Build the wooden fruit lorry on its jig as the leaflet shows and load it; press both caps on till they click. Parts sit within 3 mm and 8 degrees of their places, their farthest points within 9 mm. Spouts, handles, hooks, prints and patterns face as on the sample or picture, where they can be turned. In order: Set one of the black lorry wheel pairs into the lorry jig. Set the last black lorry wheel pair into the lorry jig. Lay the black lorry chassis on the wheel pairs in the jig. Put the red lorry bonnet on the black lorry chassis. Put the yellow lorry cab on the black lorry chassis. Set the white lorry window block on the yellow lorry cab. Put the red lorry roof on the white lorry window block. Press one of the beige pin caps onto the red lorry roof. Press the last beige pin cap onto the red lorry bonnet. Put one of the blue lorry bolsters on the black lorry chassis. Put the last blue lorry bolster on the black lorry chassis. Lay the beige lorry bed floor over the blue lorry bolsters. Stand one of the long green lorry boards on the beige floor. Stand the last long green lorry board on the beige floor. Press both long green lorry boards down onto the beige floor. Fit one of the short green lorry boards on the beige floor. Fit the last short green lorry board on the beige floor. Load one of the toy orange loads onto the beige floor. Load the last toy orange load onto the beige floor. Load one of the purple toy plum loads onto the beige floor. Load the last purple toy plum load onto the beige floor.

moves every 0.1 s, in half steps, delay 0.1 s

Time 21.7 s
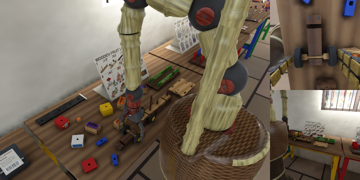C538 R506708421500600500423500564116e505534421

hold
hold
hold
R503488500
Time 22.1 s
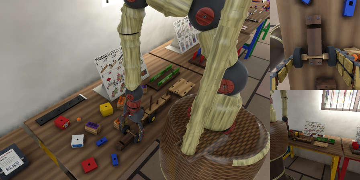C538 R505708422500600500423500564103e505534422

R503476500500500500490
R503454500
R503434500
R503412500
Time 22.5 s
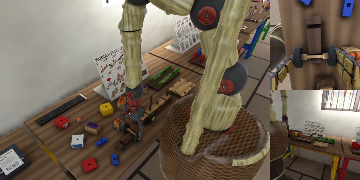C538 R505704422500600500423500564103e508530421

R501400499
R501404499
R501420499
R501444501
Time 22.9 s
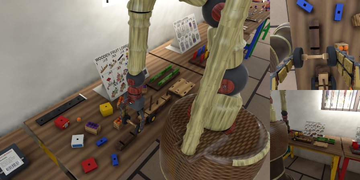C538 R506686421500600500423500564103e519513415

R501464501
R503482500
hold
hold
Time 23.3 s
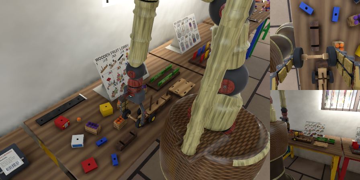C538 R506678422501600500423500564103e525506412

hold
R503490500
R503480500
R501462499
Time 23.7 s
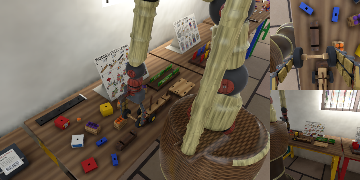C538 R506677422501600500423500564103e525506412

R503444497
R504424499
R503410500
R503404500
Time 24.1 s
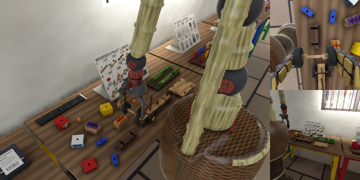C538 R506665422500600500423500564103e534498408

R503404500
R503416500
R500432500
R501454499
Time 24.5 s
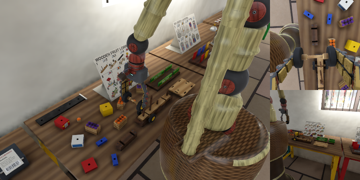C538 R506648421500600500423500564103e551488400

R500470500
R503486500
hold
hold
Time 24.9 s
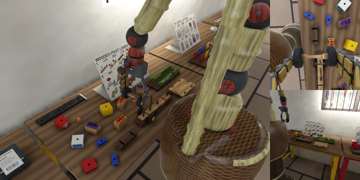C538 R505643422501600500423500564103e556485398

R509496497499498499500
R514496495497496497500
R523496489496494493500
R532496484495490489500
R543494479491484484500
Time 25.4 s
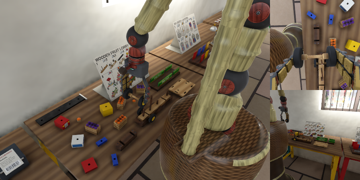C538 R508643421503600498422503562103e557485398

R552492476488482481500
R556490475486482480500
R554488473486482480500
R549488476488484481500
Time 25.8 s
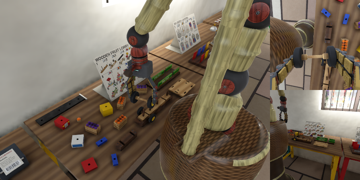C538 R516642416515598492416517552103e557485397

R539488480489488483500
R527492488492492488500
R517494492494494494500
hold
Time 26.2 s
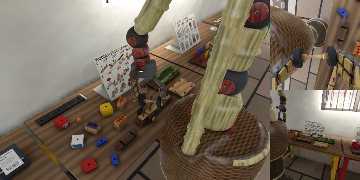C538 R524640412527595487415530542103e556485398

R506496497
R504496499500500500500
hold
hold
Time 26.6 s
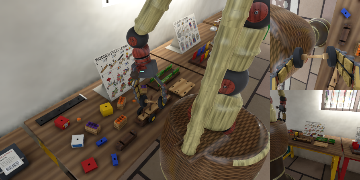C538 R525640412528595486414532541103e556485398

R505502509
R511506520
R517514539
R524522557503502503500
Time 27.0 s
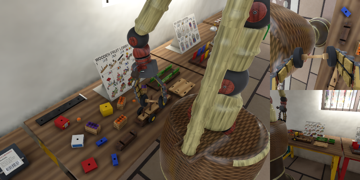C538 R526641414528595486414532541103e555485399

R533534579506504506500
R540542597510508507500
R545548609512510510500
R546550616512512513500
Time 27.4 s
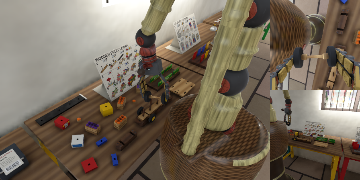C538 R532648431524596487415527545103e553488408

R548552617514512515500
R546550619514512515500
R546550616515514513500
R546550616514514515500
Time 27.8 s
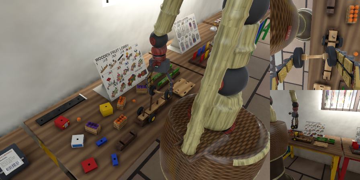C538 R541659454512599492417515554103e554494424

R548552617514514515500
R548554617512512513500
R544566610510510510500
R540578597507506507500e516574607
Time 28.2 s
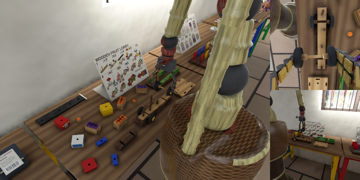C538 R549671477502600498422503562103e560502442

R530594576e507586603
R523600556e499592595
R513596531
R507576516
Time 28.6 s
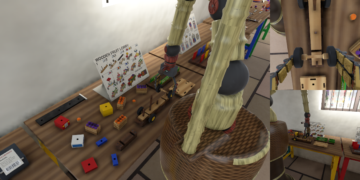C538 R555690492500600499423501564103e563518462

R503552503
R500530497
R500512497
hold
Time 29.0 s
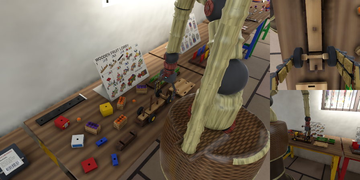C538 R556701493500600500423500564103e562529469

hold
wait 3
R497496497
hold
R497496497
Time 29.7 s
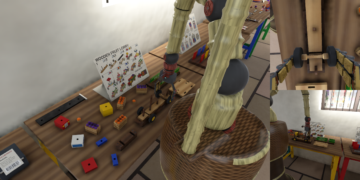C538 R555701493500600500423500564103e562530470

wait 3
R500498497
R497502497
R497506497
R497508497
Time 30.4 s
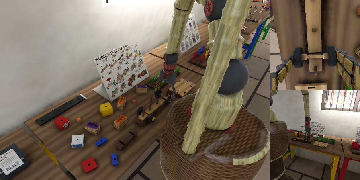C538 R555701493500600500423500564103e561530470

R499508496
R500508497
R500508497
R501508499
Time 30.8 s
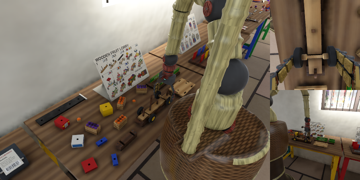C538 R555703493500600500423500564103e560532471

R500508497
R501508499
R500508497
R500508497
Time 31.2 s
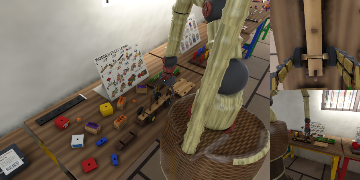C538 R555706493500600500423500564103e560534472

R500506497
hold
hold
R501498499499500501511
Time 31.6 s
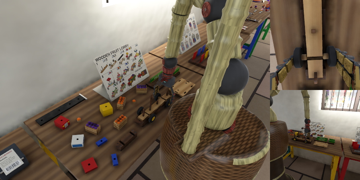C538 R555707493500600500423500564103e560535473

hold
hold
R500498497
hold
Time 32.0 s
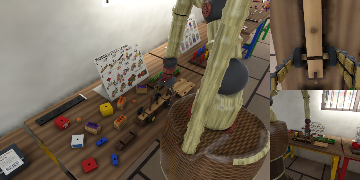C538 R555708493499600499423500564108e560536473

hold
R500494497
R500486497
R500474497500500500464
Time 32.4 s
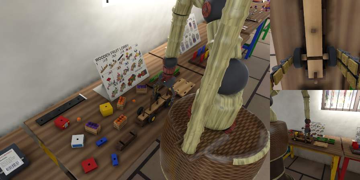C538 R555707493499600499423500564114e560536473

R500454497
R493436498
R470430495
R441436487500500500500
